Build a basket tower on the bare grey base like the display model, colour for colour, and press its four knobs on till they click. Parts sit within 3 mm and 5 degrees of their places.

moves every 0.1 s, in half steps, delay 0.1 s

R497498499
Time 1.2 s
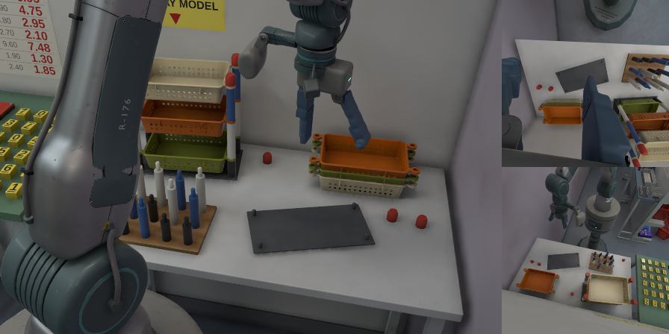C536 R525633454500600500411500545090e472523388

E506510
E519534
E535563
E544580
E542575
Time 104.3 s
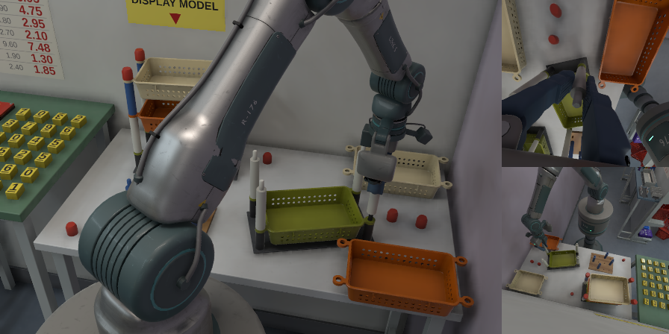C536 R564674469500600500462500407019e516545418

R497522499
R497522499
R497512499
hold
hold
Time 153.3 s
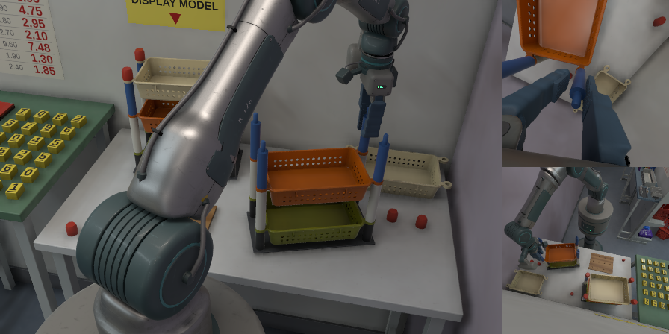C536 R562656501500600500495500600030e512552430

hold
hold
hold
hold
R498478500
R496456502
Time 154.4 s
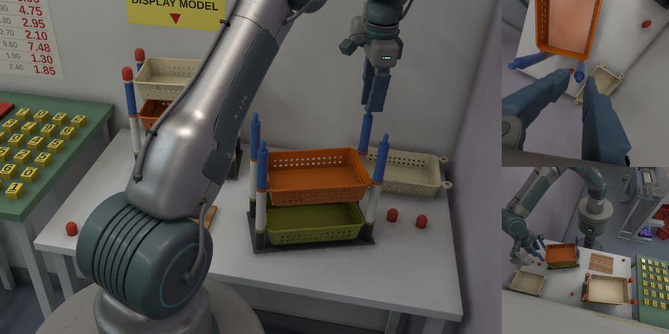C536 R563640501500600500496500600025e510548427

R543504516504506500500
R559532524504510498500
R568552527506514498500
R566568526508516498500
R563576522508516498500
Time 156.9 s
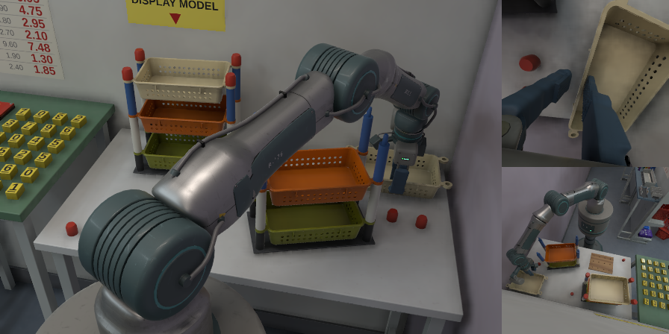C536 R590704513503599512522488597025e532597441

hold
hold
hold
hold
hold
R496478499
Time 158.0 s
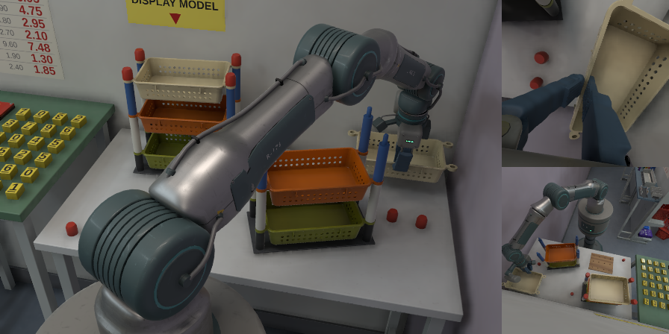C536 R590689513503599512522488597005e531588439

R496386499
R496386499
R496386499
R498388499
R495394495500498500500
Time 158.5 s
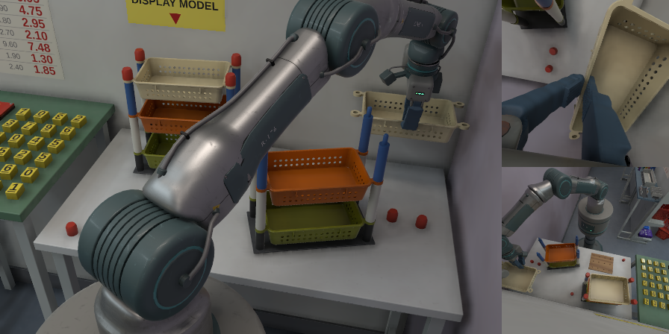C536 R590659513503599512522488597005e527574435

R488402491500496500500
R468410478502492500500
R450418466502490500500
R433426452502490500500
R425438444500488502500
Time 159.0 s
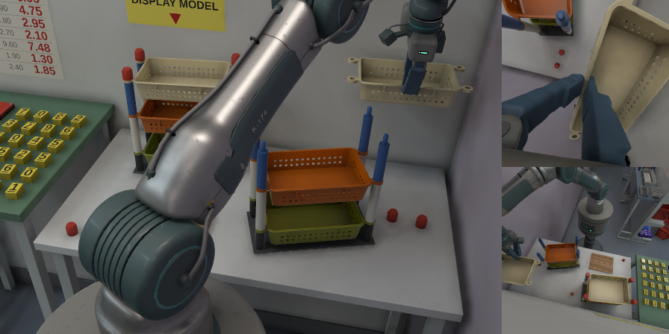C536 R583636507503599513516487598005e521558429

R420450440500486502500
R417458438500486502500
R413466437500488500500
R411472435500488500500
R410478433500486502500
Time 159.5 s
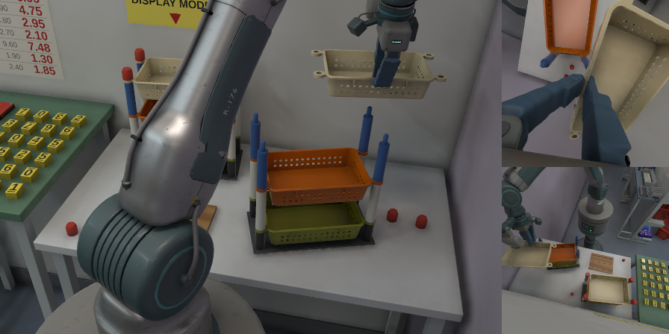C536 R561624491501599514504486599005e505535413

R412482433500486502500
R411492435500488502500
R413500436500488500500
R420514443500490500500
R435524452500492502500
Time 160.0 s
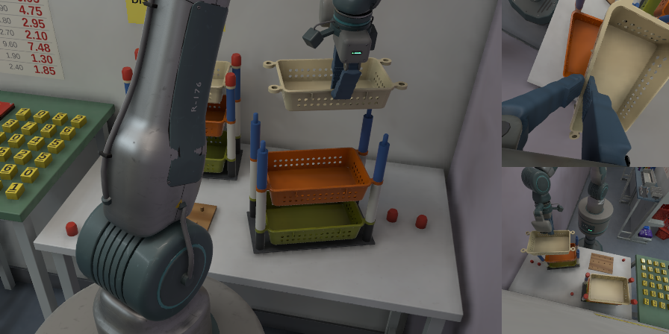C536 R538623474500599515492485599005e488522395

R460530469500494502500
R481528484
R492518495500498500500
hold
hold
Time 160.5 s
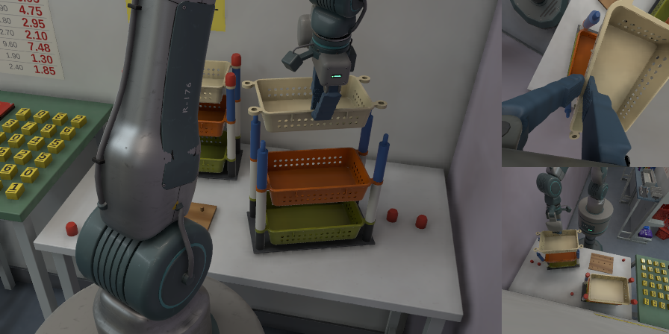C536 R531630468498599515489485598005e484520391

hold
hold
R515514490502500500500
R530532483504502500500
R524544485504502500500
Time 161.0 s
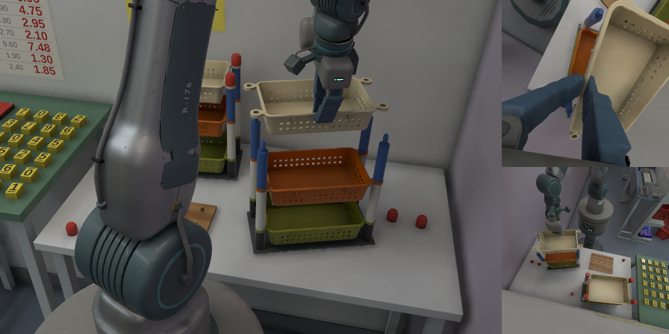C536 R533632467498599516489484598005e484520391

R509548489
R501544494502500498500
R498534498
R498524498
R498520498
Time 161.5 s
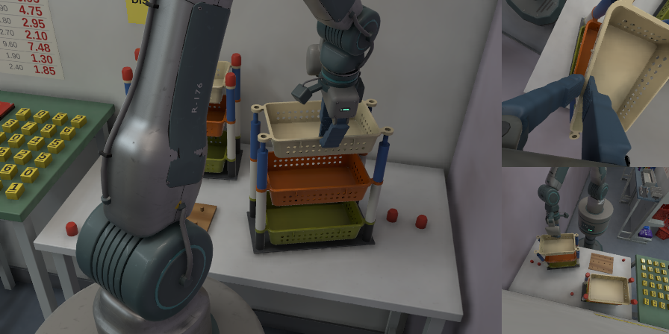C536 R536643466498598517489482598005e489522395

R498516498500500500500
R498516498498500500500
R498516500498500500500
R498516500498500500500
R498508498
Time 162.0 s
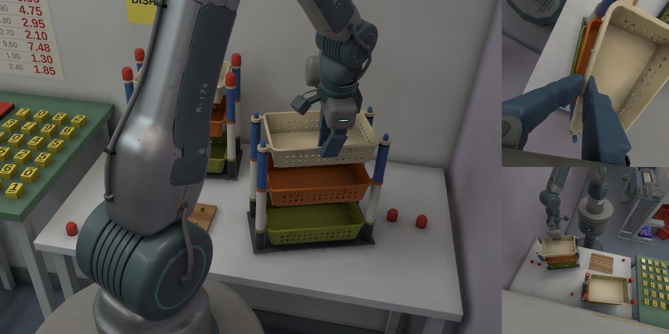C536 R536649466498599516489484598005e491523398

hold
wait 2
R498500500500500500518
R498498500
R498498500
hold
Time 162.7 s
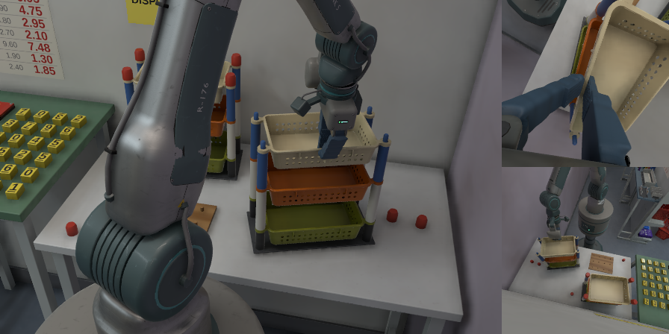C536 R536649466498599516489484598010e492524398

hold
hold
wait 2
R498476500
R500456502500500500513
R506446503498498500500
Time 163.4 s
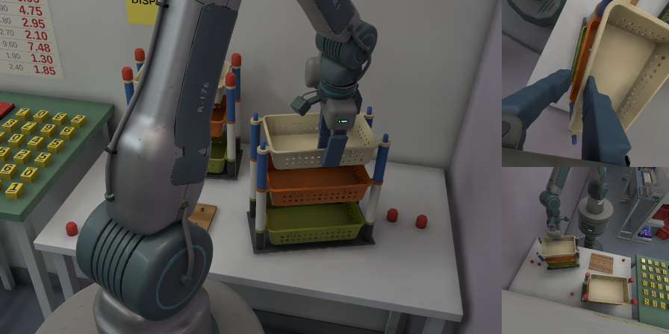C536 R536648466498599516489484598024e491523398

R519450506498494500500
R547458515498490498500
R574466523496488498500
R591480529494484497500
R600494531494482497500
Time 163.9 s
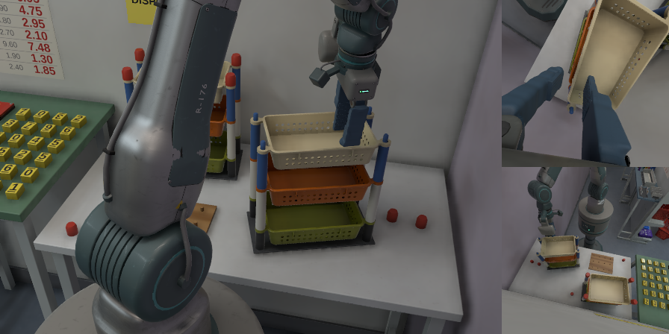C536 R545636469498599514483486598037e493524398

R601508533496480497500
R602520531495480495500
R598532530495480495500
R591542530495480496500
R585554529495478496500
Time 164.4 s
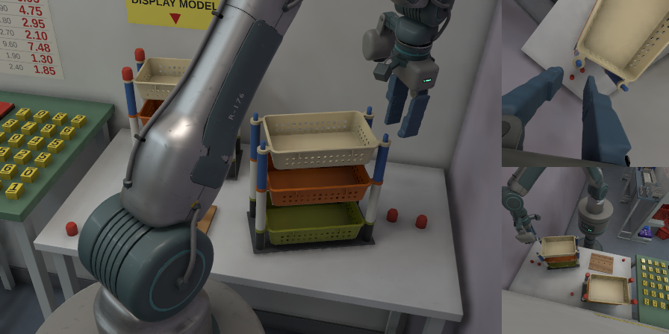C536 R572639478498600508465492593037e511538411

R580566526495478496500
R567578522497480497500
R555588519497482496500
R541596514495482497500
R527602509495482497500
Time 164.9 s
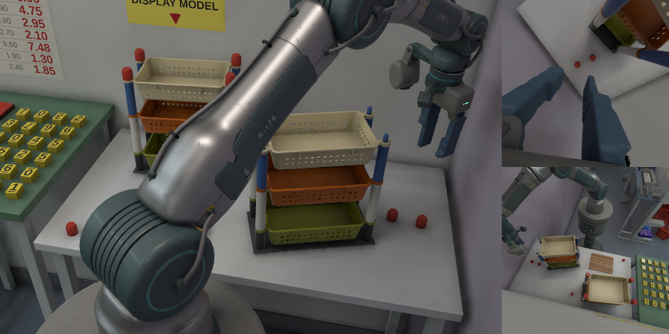C536 R593658485499600503448497585037e528559423

R514606504498486496500
R504606501500492497500
R498604499
R497596500501498498500
R497572500
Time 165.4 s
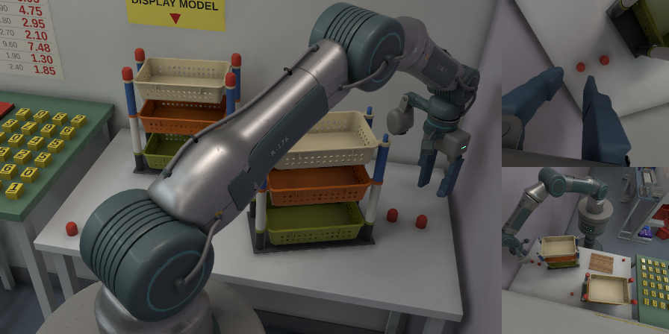C536 R598687487499600500439500579037e536578429

R496546499
R496520499
hold
R498498499
hold
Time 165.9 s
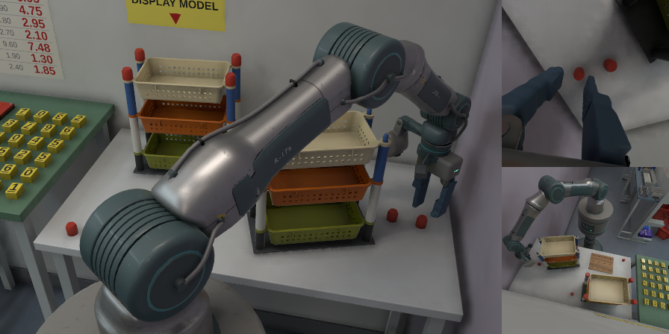C536 R597699487500600500439500579037e537584431

R498500499
R499520502
R499540502
R499548502
R497540500
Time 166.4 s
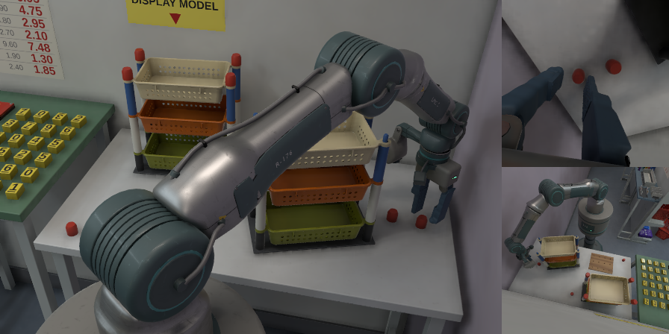C536 R598705487500600500439500579037e538588432

R497526498
R497514498500500500477
R500504497
R501500496
hold
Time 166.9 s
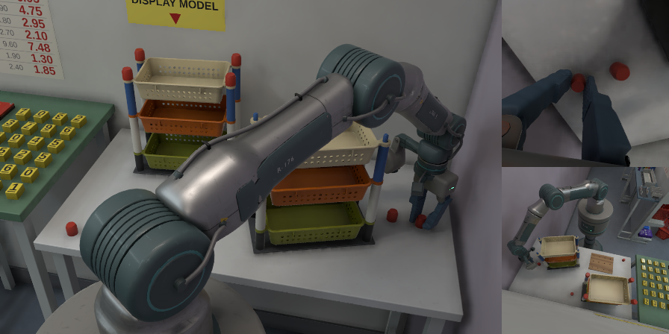C536 R598711487500600500439500579024e539594433

hold
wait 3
R496480499
R497460498500498500500
R498430499500490500500
R500412500500480500500
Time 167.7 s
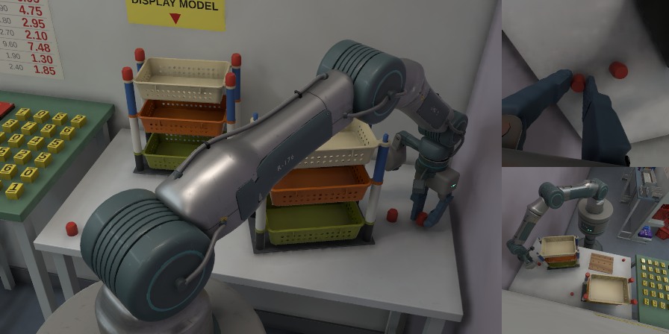C536 R598707487500600500438500579023e539591432

R503398500500472500500
R506396500500468500500
R507394501500466500500
R506398500497464500500
R502402499497464500500
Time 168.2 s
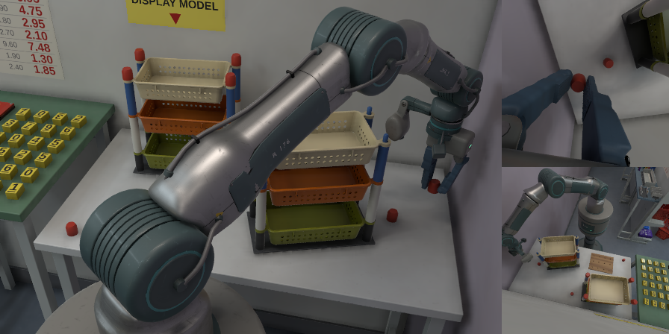C536 R600682487500600501420499561023e536577428

R498404497500464500500
R492404493500464500500
R484406490500464500500
R474410489500464500500
R463412485500464500500
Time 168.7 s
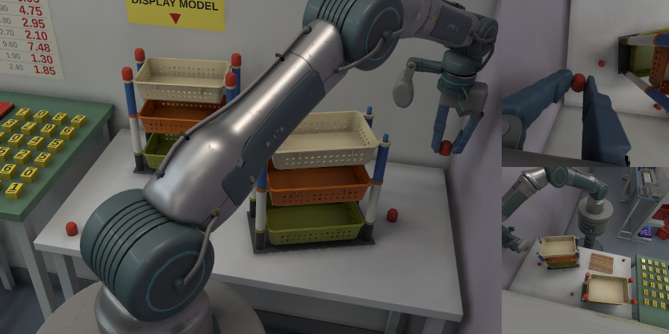C536 R599657486500600500405500530023e531565424

R452418479498464500500
R441422476498464500500
R429430472498464502500
R419438469500464502500
R411450467500468500500
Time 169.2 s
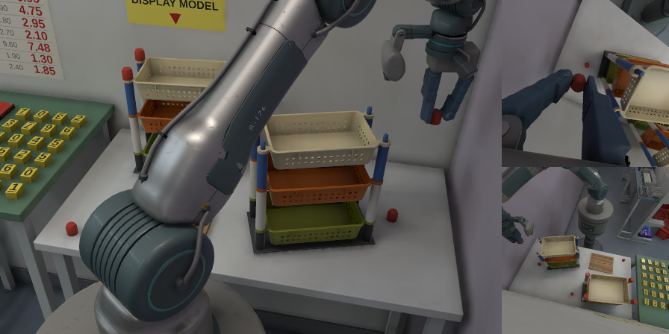C536 R586636481500600500400500497023e519546417

R411460467500474500500
R423478472498486502500
R439494478
R464512488500500502500
R483520494
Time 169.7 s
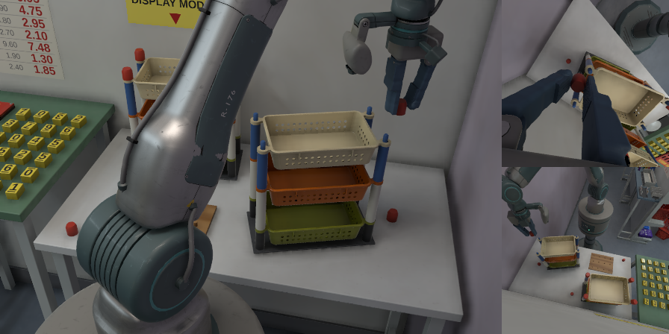C536 R566629473500600500402500478023e505532407

R495516497
hold
hold
hold
hold
R492514492
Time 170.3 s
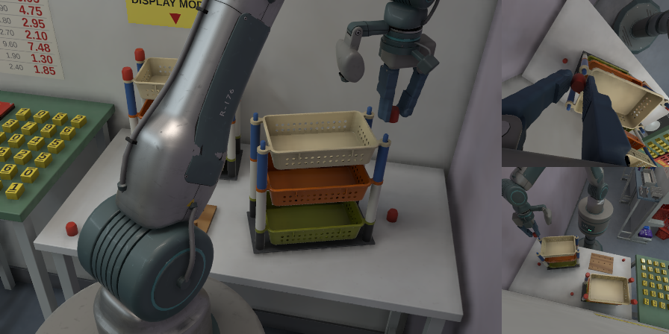C536 R564632472500600500402500478023e504532407

R485530486
R486532489
R493522496
R498520500
R498520500
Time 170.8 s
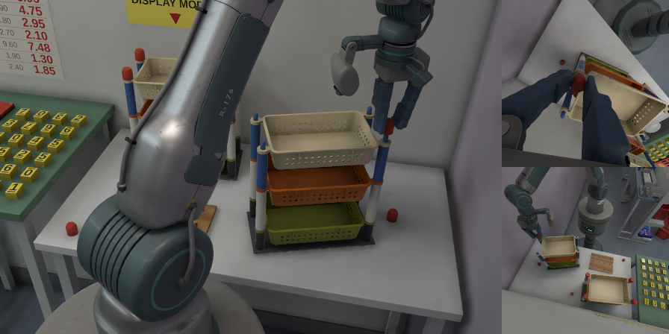C536 R562638471500600500402500478023e504532407

R498522498
R497518497
R497510497
hold
R498504500
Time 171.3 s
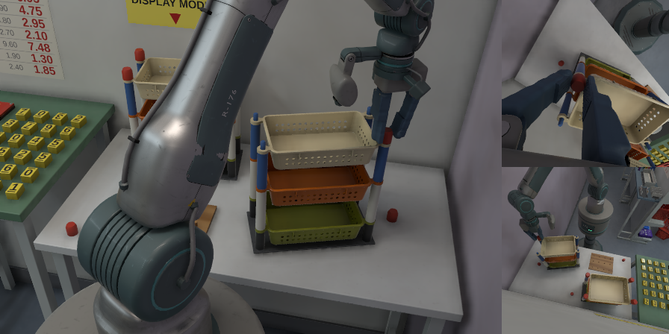C536 R562643470500600500402500478023e505533408

hold
hold
R498510500
R498518500
R496526499
R497530497
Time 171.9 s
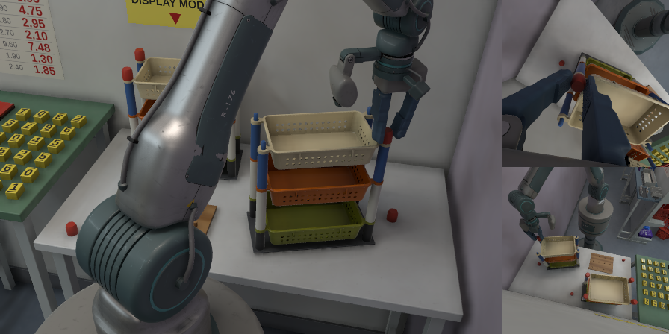C536 R562643471501600501402501478023e506533409

R497530497
hold
hold
R497512497
R497498497497500503514
R497496497
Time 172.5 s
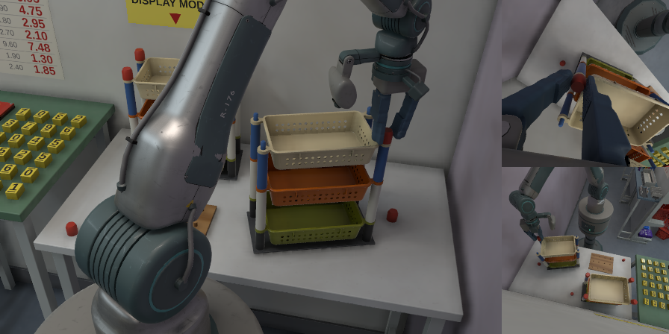C536 R562643471501600501402501478023e506533409

hold
R495496495
hold
hold
hold
